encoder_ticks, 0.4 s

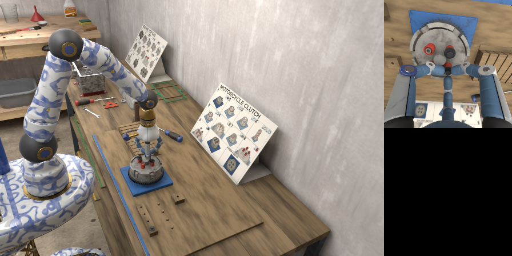R joints -7 18 -15 121 7 42 -71, 435 -43 116, 0 -1 -100, 52 85 0, 15, tips 0 -16 133, 13 7 133, -13 8 133. Torso joints 534. Base. Camera -36 -923 919, 51 66 -56, 82 -57 7
1965,2251,1872,3425,2123,2523,1243,15,0,-16,133,13,7,133,-13,8,133,534,0,0,2048

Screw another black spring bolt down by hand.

2058,2243,1979,3429,2073,2515,691,15,0,-16,133,13,8,133,-13,7,133,534,0,0,2048
